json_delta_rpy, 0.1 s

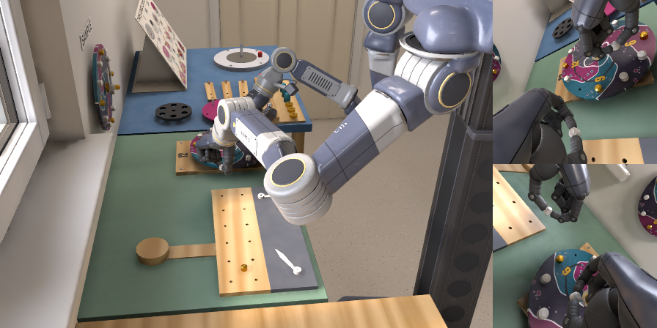R 422 -185 55, 0 1 -100, 89 45 0, 3, tips 18 34 106, 19 59 108, 6 45 63, -10 42 56, -22 42 51. L 476 -32 56, -1 0 -100, -55 83 1, 2, tips 18 -34 106, 19 -59 107, 6 -45 63, -10 -43 56, -22 -42 51. Base. Camera 358 1080 760, 4 -85 -52, -100 -5 -1

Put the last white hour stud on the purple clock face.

{"right": {"position": {"x": -5.6, "y": -18.5, "z": 1.4}, "rotation": {"roll": 0.0, "pitch": 0.1, "yaw": -1.3}, "grip": 0.00}, "left": {"position": {"x": 7.7, "y": -21.9, "z": 0.8}, "rotation": {"roll": 0.0, "pitch": 0.1, "yaw": -3.4}, "grip": 0.00}}
